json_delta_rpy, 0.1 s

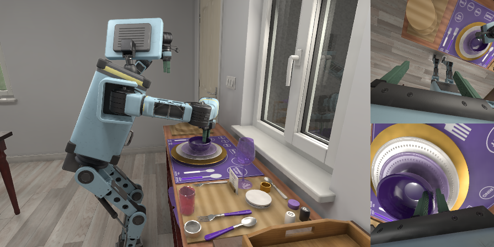R 516 -78 76, -11 -7 -99, 83 54 -13, 20. L 355 246 470, 0 0 -100, 0 -100 0, 110. Base. Camera 79 -1151 524, 27 92 -29, 96 -28 -1

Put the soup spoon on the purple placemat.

{"right": {"position": {"x": -0.1, "y": 0.0, "z": 8.9}}}
